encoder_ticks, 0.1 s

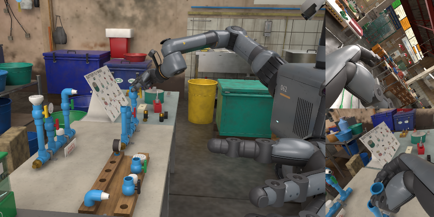R joints 120 98 -117 115 -129 76 -26, 590 -407 225, 76 -3 -65, -4 -100 0, 24, tips 16 26 123, 25 64 125, 6 68 124, -13 42 57. L joints -8 39 22 135 -13 -59 139, 496 503 344, 100 0 7, 0 -100 1, 96, tips 17 13 122, 29 -106 123, 6 -107 125, -18 -107 121. Torso joints 548. Base. Camera 595 738 479, -11 -95 -29, -99 10 2
3418,3164,722,3354,575,2918,1753,24,16,26,123,25,64,125,6,68,124,-13,42,57,1954,2494,2304,3581,1899,1375,3631,96,17,13,122,29,-106,123,6,-107,125,-18,-107,121,548,0,0,2048

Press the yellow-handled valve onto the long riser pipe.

3434,3079,694,3232,669,2894,1677,9,20,52,114,24,48,120,6,56,120,-13,42,57,1955,2495,2304,3581,1900,1374,3631,96,17,13,122,29,-106,124,6,-107,125,-18,-107,121,548,0,0,2048
